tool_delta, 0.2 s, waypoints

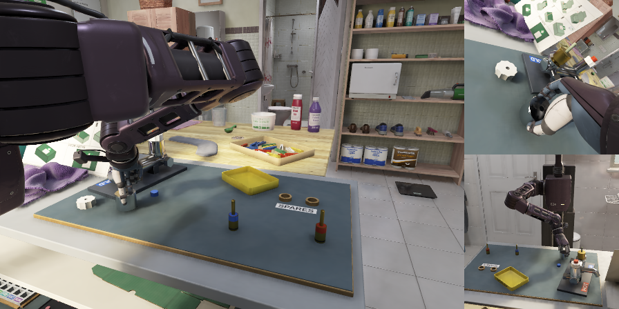R -266 306 649, -1 100 0, -25 0 97, 45, tips 12 10 105, 20 67 106, 5 67 106, -9 36 47, -18 35 43. Base. Camera 1155, 0 30 95, 100 1 0

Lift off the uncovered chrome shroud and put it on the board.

R500500506500500500506t500496500i500504500m500504500r500500500l500500500 B500500500
